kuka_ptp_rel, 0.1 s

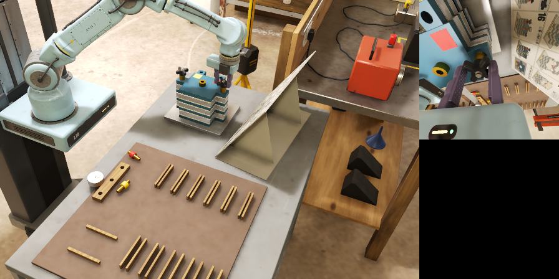R joints -31 45 -15 68 -11 80 89, 638 243 180, 0 0 -100, 99 -11 0, 37. Torso joints 541. Base. Camera 1027 -869 962, -28 69 -66, 91 40 4

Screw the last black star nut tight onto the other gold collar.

PTP_REL {A1 0.28, A2 -0.22, A3 -0.07, A4 -1.34, A5 -0.84, A6 1.97, A7 -0.99}
